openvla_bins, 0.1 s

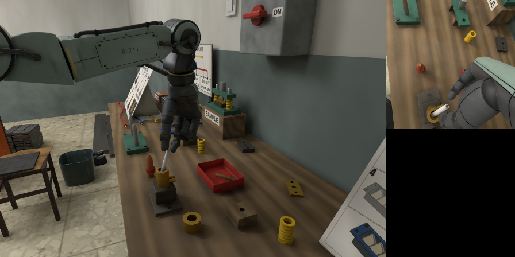R -59 43 595, -25 96 -9, 36 18 92, 14, tips 19 33 149, 20 81 150, 8 52 89, -13 48 80. Camera 396, -3 -94 -35

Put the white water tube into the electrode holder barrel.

127 131 128 128 128 128 21 128 129 128 128 127 128 128 128 128 128 128 128
